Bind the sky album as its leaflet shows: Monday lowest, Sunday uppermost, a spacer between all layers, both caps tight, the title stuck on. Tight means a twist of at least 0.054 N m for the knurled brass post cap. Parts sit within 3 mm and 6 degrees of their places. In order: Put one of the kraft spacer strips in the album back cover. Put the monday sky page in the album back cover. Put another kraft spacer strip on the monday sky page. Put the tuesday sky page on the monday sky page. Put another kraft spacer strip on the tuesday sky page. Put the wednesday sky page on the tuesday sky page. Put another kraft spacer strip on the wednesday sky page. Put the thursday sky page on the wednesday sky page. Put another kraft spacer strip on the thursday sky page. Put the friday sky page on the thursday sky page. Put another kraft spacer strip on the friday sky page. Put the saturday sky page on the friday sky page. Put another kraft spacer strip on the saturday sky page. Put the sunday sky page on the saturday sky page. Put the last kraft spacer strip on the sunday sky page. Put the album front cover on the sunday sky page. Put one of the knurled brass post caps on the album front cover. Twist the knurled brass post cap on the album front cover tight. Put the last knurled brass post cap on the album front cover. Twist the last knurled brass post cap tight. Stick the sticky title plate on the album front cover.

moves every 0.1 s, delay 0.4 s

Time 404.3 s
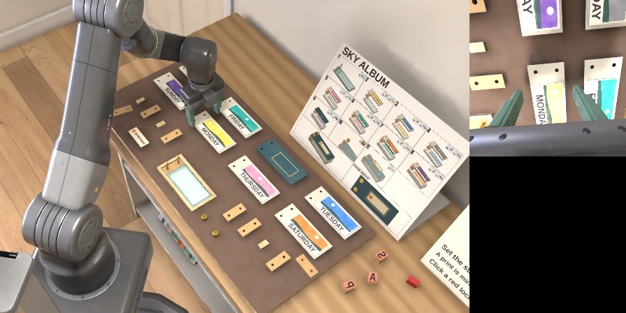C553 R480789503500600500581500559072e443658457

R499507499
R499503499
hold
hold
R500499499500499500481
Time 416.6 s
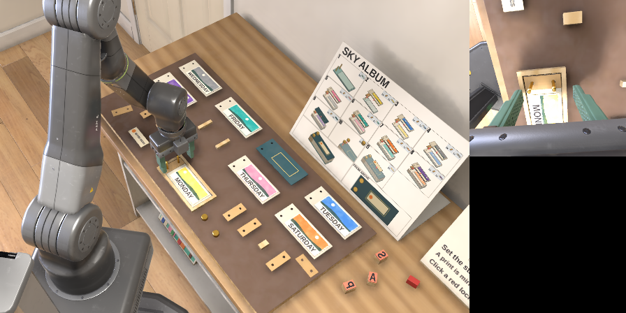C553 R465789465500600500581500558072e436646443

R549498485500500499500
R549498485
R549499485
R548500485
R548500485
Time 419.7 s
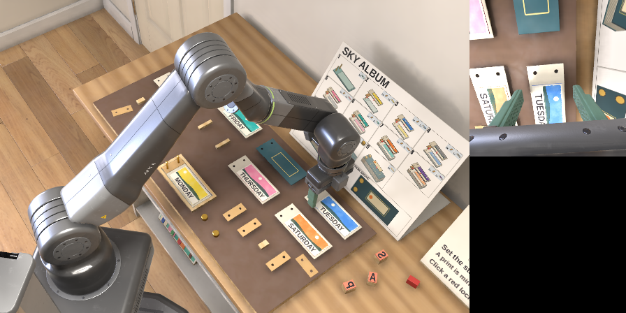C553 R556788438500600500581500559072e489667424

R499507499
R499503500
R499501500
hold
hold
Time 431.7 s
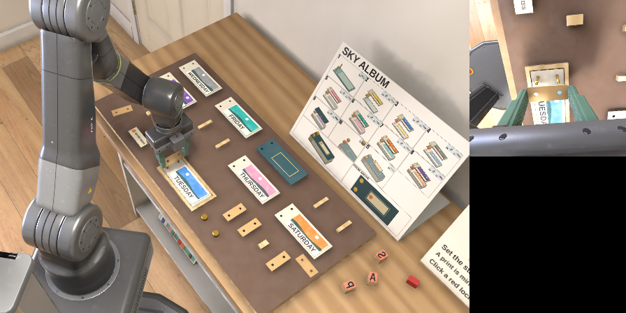C553 R461784465500600500581500559057e433642436

R496504505
R497505503
R498505501
R499504500
R500504499
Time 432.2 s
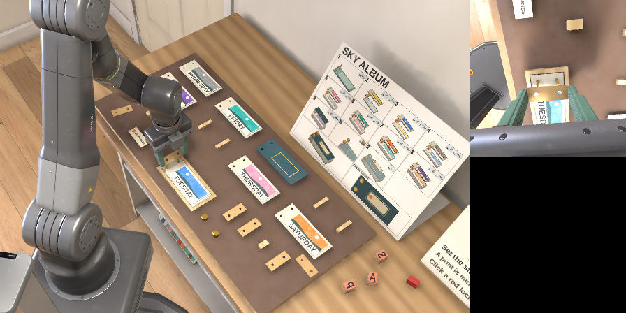C553 R460785467500600500581500559057e433643438

R500505499
R500507499
R500510499
R500511499
R499511499
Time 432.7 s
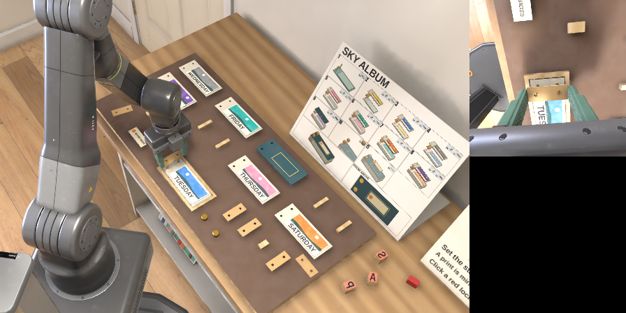C553 R460788467500600500581500559057e433644440

R499508499
R500505500500500500515
hold
R500500500
hold
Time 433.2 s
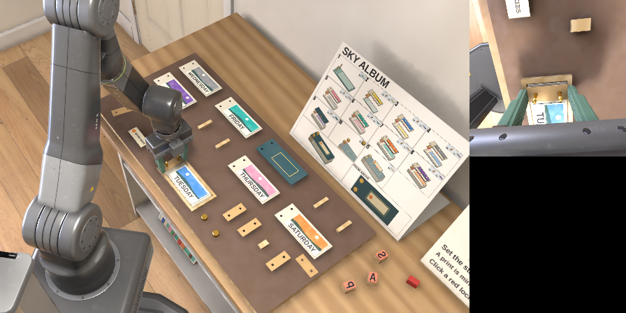C553 R460793467500600500581500559057e435647446

hold
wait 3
R499491500
R500482502
R501474510
R502471522
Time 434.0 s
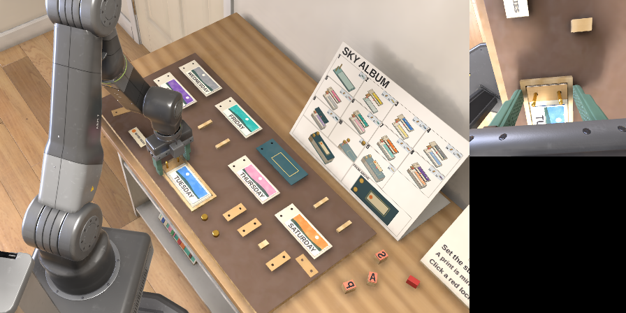C553 R460794467500600500581500559072e436648447

R503475536
R504482546
R505489551
R505494553
R505497553
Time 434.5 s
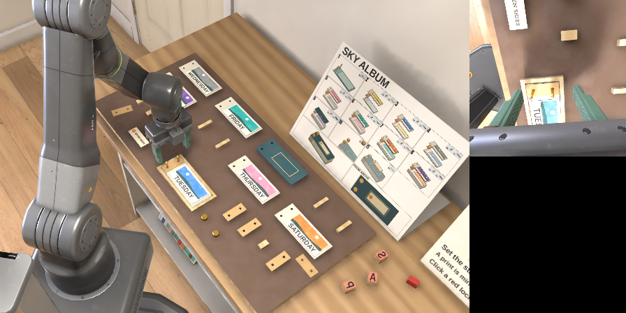C553 R461783474500600500581500559072e432643440

R505499553
R506501552
R505503552
R505505552
R505506553
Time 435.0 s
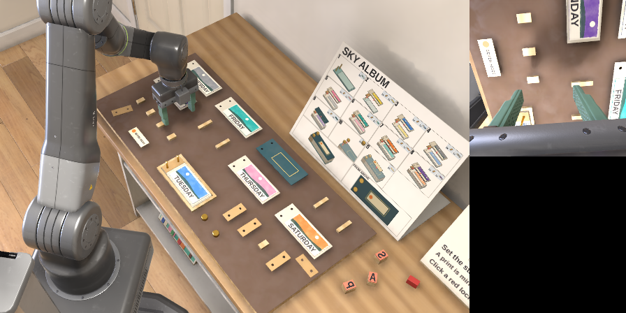C553 R464778502500600500581500559072e432651452

R505507552
R505508551
R505510549
R505512545
R503512533
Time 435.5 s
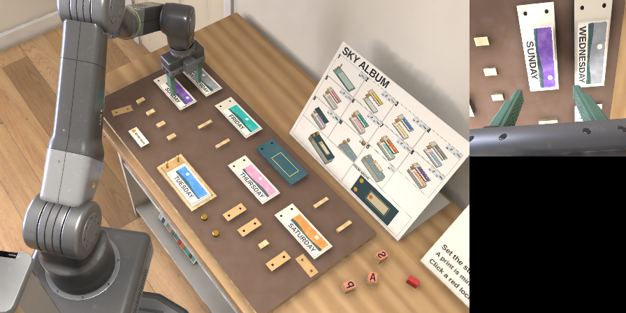C553 R467781531500600500581500559072e434666468

R501510519
R500505508
R500501502
hold
hold
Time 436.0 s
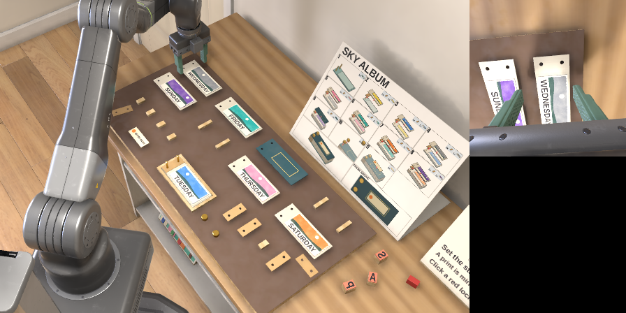C553 R469787553500600499581500559072e436682480

R500503499
R500506499
R500510499
R500512499
R500511499
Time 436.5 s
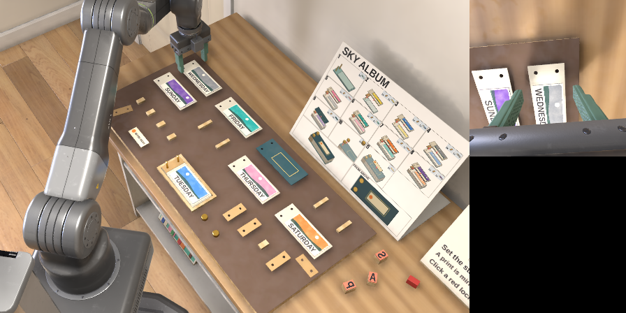C553 R469789556500600500581500559072e436685481

R500507499
R499503499
hold
hold
R500499499
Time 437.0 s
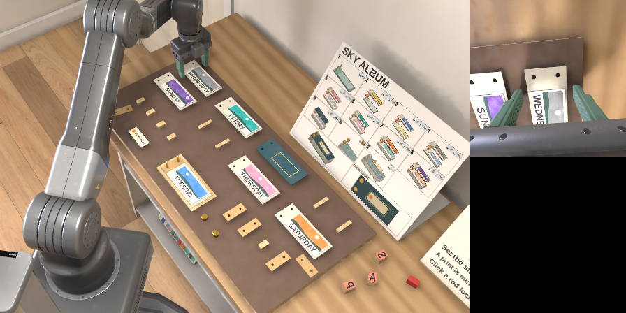C553 R469794556500600500581500559072e436687483

R500499499500500500481
hold
hold
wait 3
R500498499500500500494
R500492499
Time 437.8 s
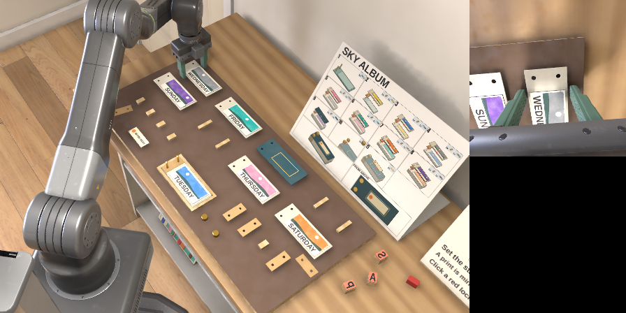C553 R469795555500600500581500559058e436688483

R499485496
R499479486
R499477475
R499480462
R498486454
R498491450
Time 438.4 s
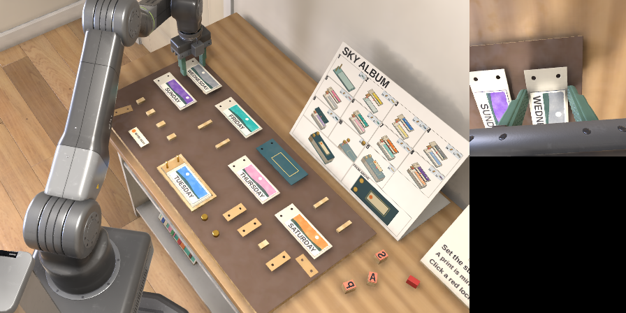C553 R469790553500600500581500559057e436683480

R498494448
R498496448
R498497449
R498499449
R498499448
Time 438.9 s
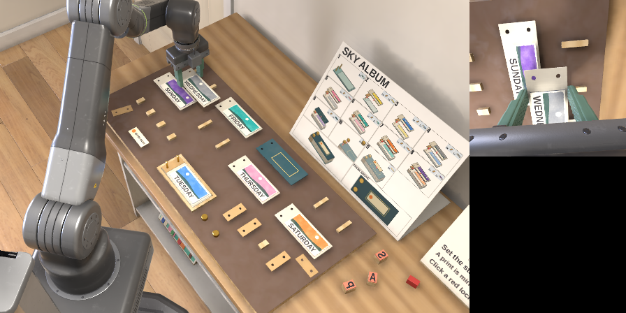C553 R469783532500600501581500559057e435667469

R498500448
R498500448
R498501449
R498501449
R498501449
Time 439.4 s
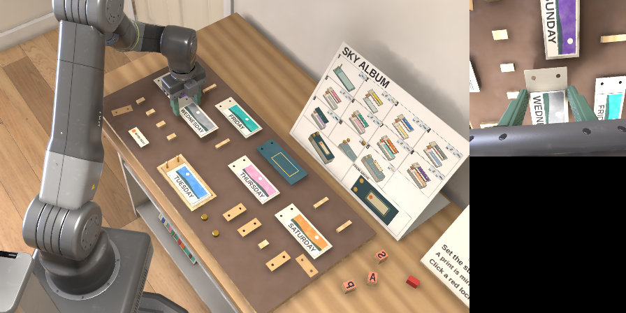C553 R468782504500600501581500559057e435654455

R498501449
R498501451
R498501455
R498501466
R499500478
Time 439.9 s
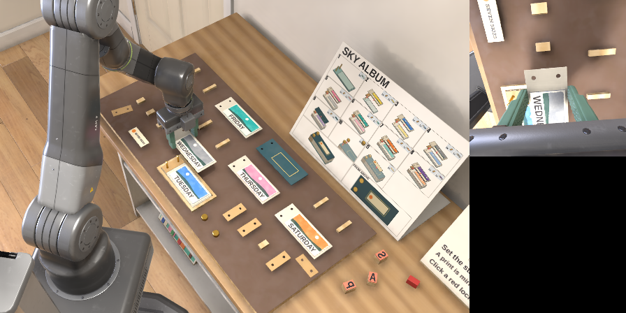C553 R467783477500600500581500559057e436645442

R500500490
hold
R499500499
hold
R499499500
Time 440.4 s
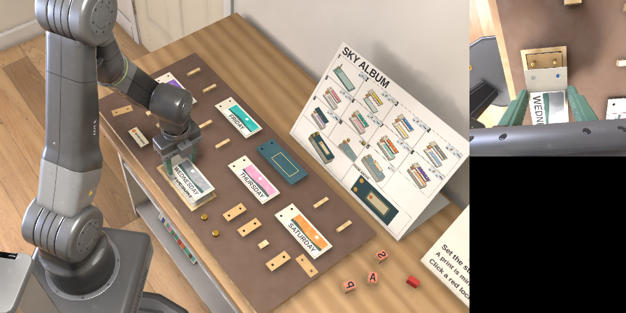C553 R466784458500600500581500559057e437641434

R496500505
R492502508
R493504507
R496505504
R498505502
R499504500
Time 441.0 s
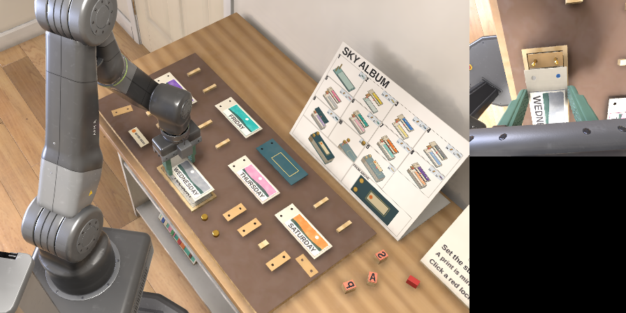C553 R465784460500600500581500559057e436641435

R500504500
R500504499
R499507499
R499510499
R500512500
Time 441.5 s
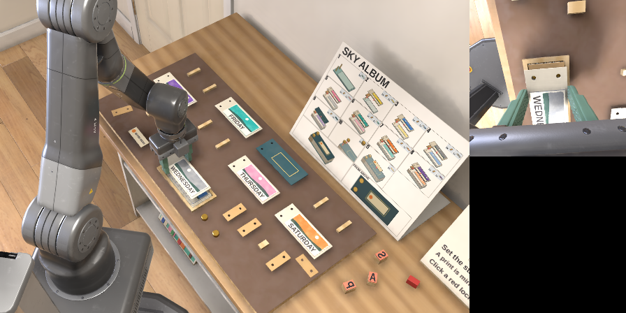C553 R463787462500600500581500559057e436643438

R500511499
R500508499
R499504499500500500515
hold
hold
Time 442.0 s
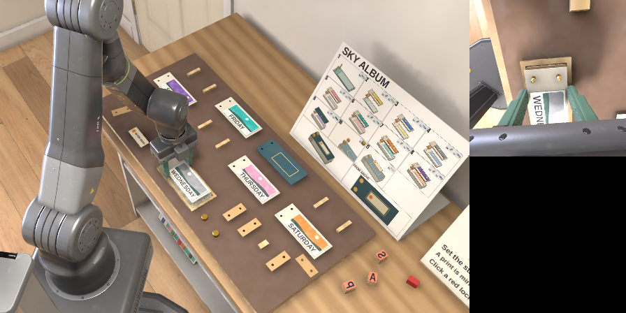C553 R464792462500600500581500559057e438647444

hold
hold
hold
hold
hold
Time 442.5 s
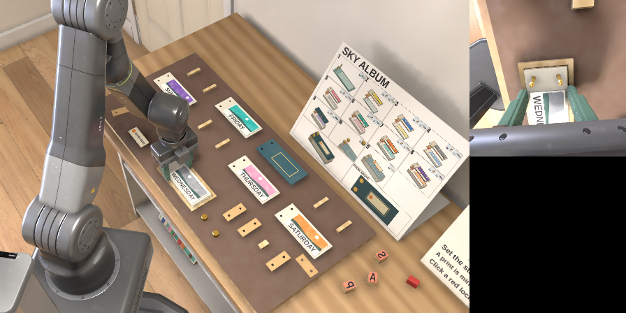C553 R463794462500600500581500559068e439648445

R501493499
R504486496
R514484487
R524486478
R534490471
R540495467
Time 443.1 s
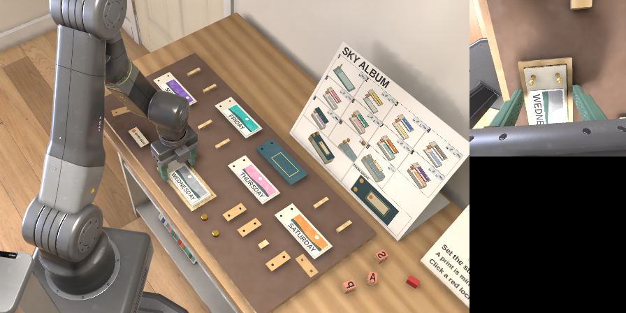C553 R464792462500600500581500559072e439647444

R542498465500500499500
R542500464
R541501466
R538503468
R528503476
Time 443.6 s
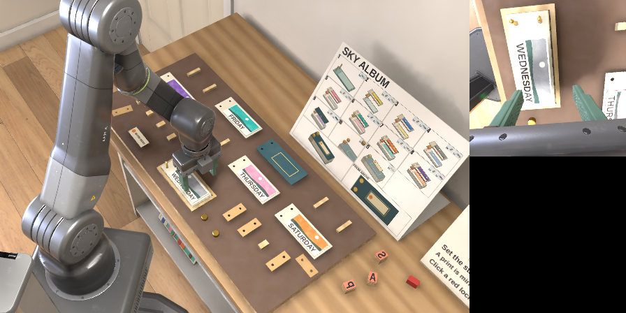C553 R483787446499600500581500559072e449643430

R518503484
R509502493
hold
hold
hold
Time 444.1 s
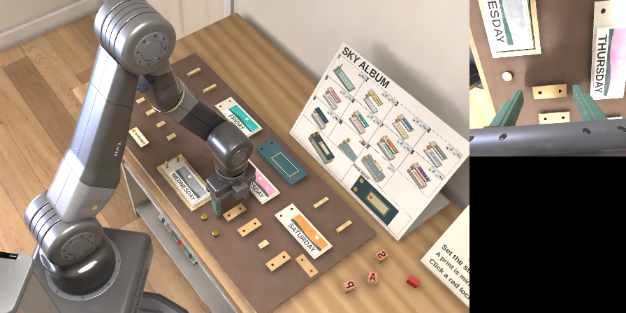C553 R499788432500600501581500559072e460645423

R499499499
hold
R498501500
R498504500
R498508499
R499512499
R499513500
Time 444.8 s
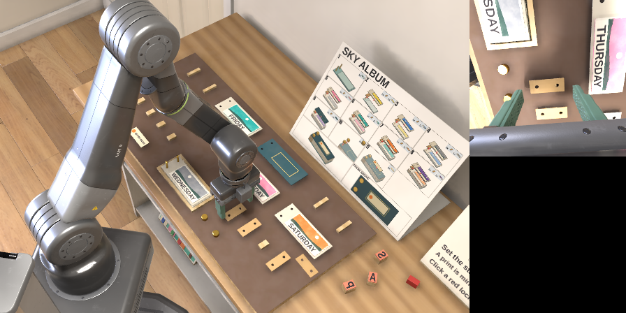C553 R501788431500600500581500559072e462646423

R499510500
R499505500
hold
hold
hold
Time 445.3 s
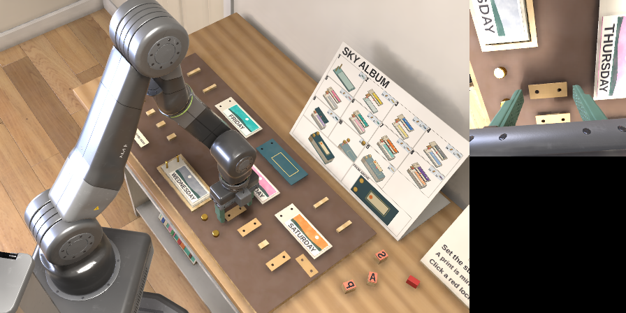C553 R500793431500600500581500559072e466649426

R499499500500500500481
hold
hold
hold
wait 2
R499496500
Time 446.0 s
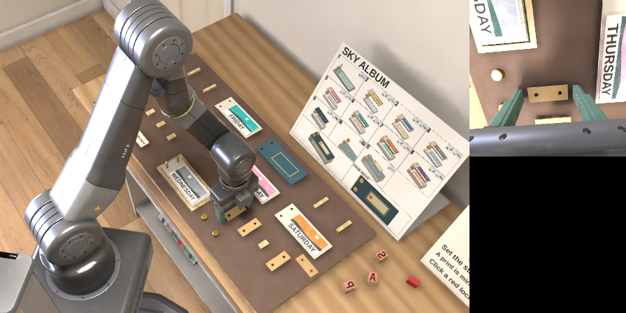C553 R500795431500600500581500559072e467650426

R499488500500500500494
R495481503
R488476509
R478477517
R469483526
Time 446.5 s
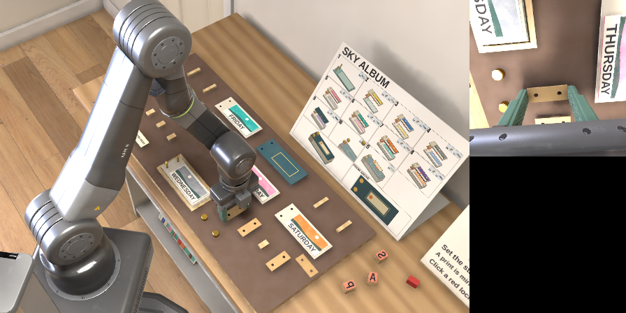C553 R500794431500600500581500559058e466649426

R463491531
R461496533
R461499533
R461500533
R461502533
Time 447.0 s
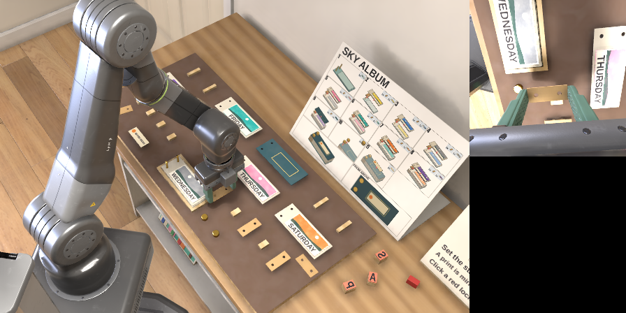C553 R488783442501600500581500559057e450641425

R463503531
R469503526
R479501518
R488500510
R495500504
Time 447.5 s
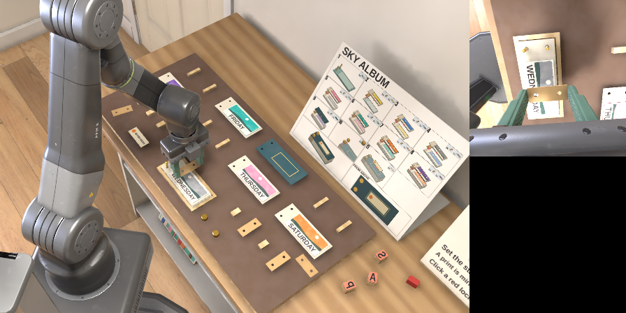C553 R467783459501600499581500559057e437641434

hold
hold
hold
R498502502
R496503505
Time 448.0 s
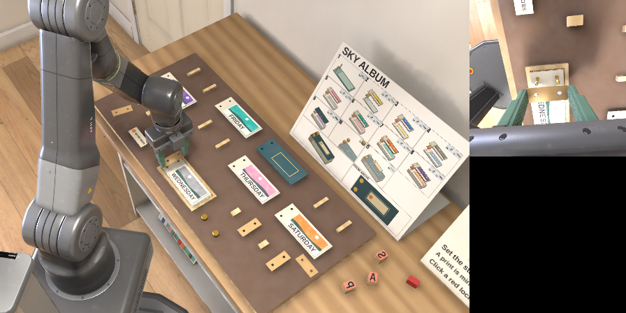C553 R461784465500600500581500559057e433642436

R496504505500501500500
R497505503
R498505501
R499504499
R500504499
R500505499
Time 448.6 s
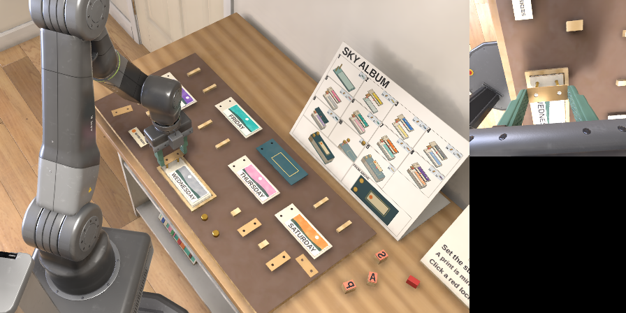C553 R460785467500600500581500558057e433643439

R500507499
R499509499
R499510499
R500509499
R500506499
